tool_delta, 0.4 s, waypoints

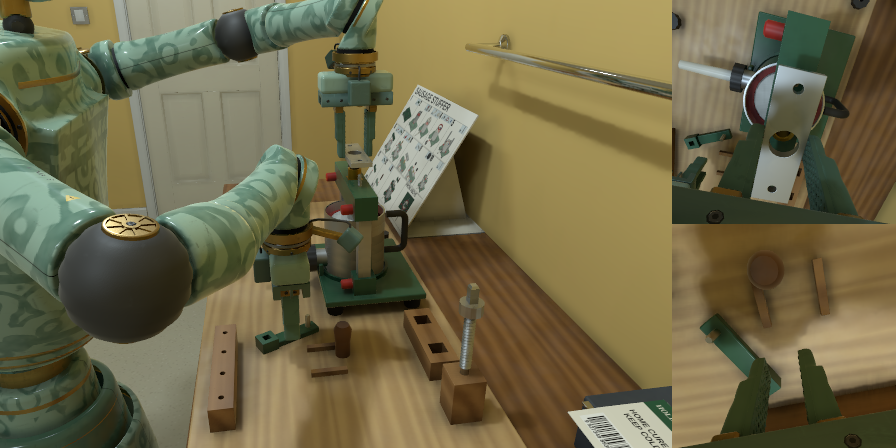R -66 416 618, 0 100 0, 16 0 -99, 25. L 28 226 835, 0 100 0, 99 0 15, 33. Base. Camera 485, 0 39 92, 100 1 0

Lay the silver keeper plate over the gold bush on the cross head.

R500500500 L500500509500500500467 B500500500
